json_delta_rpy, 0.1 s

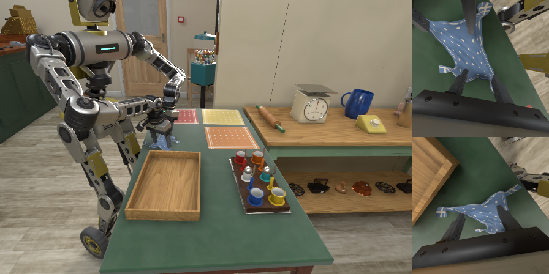R 339 30 29, 2 21 -98, -100 7 0, 72. L 283 132 29, -5 -20 -98, -97 25 0, 53. Base. Camera 909 -700 543, -38 80 -46, 89 45 4

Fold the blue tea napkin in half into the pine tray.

{}
